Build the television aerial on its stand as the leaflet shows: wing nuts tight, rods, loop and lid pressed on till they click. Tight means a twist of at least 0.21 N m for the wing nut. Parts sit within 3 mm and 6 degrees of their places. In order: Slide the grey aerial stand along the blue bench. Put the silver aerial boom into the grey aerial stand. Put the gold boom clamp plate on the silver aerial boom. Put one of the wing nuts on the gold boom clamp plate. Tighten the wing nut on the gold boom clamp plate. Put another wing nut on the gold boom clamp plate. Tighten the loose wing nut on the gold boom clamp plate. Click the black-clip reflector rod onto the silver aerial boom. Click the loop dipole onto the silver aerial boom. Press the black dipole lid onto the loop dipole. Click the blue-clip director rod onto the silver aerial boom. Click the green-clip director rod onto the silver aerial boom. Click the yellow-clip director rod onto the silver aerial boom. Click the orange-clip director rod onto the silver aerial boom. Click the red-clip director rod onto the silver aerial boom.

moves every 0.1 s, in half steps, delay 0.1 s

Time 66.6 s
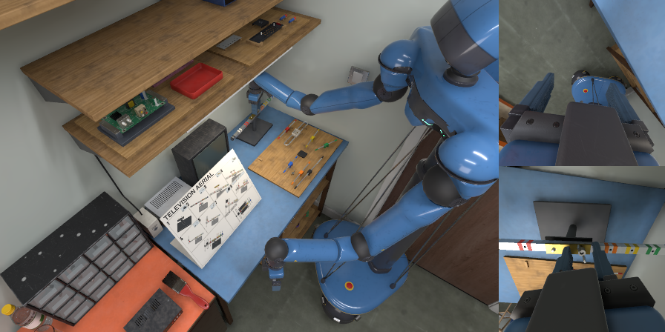C551 R503768564500600500526500596037e566720516 L515786348500600500496500600094e592749358

R500498500502398500500
R500500498502398500500
R500500498500398500500
R500500500500398500500
R500500500500398500500
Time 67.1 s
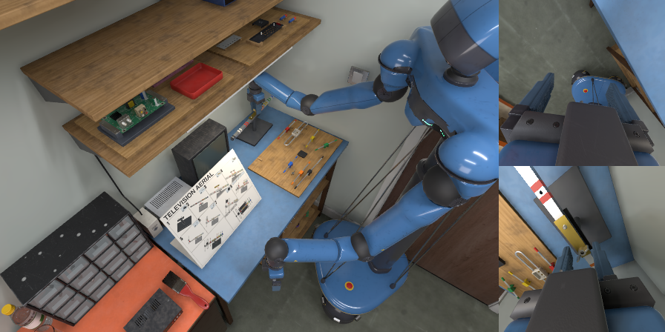C551 R503768564500600500428500569037e566720516 L515786348500600500496500600094e592749358

R500500500500398500500
R500498500500398500500
R500498500500398500500
R500500500500398500500
R500500500502398500500
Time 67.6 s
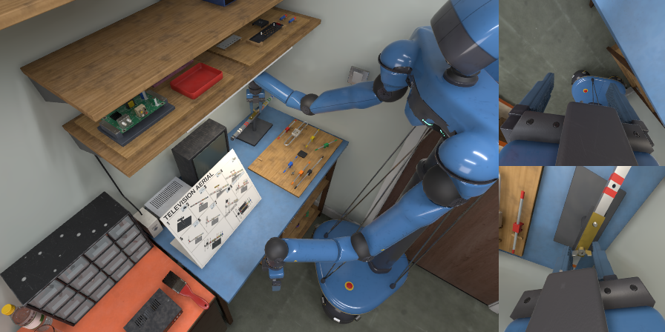C551 R503768564500600499402500479037e565720516 L515786348500600500496500600094e592749358

R500498500502406500500
R500498500500442500500
R502500500500480500500
R502500500
R500500500500500500463
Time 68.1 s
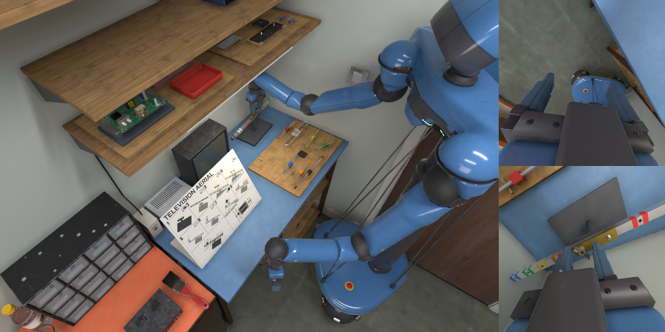C551 R503768564500600500422500438037e565720516 L515786348500600500496500600094e592749358

hold
hold
hold
hold
hold
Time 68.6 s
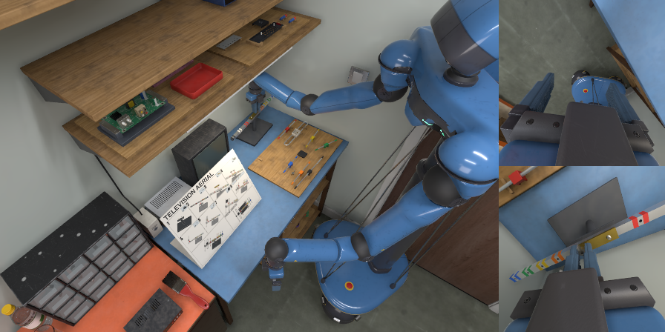C551 R503768564500600500422500438012e565720516 L515786348500600500496500600094e592749358

R500498500500508500500
R500498500500544500500
R500498500500582500500
R500498500500598500500
R500498500500602500500
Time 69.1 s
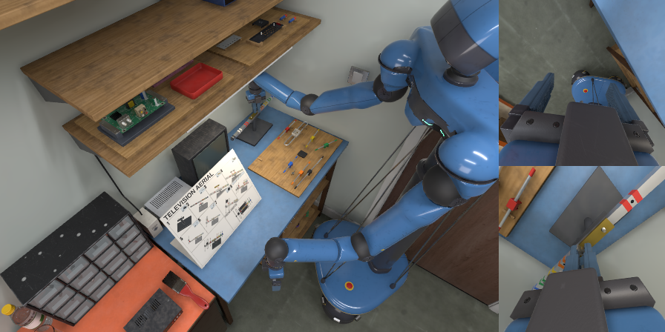C551 R503768564500600500401500485011e565720516 L515786348500600500496500600094e592749358

R500498500500602500500
R500498500500602500500
R500498500500602500500
R498498500500602500500
R498498500500602500500
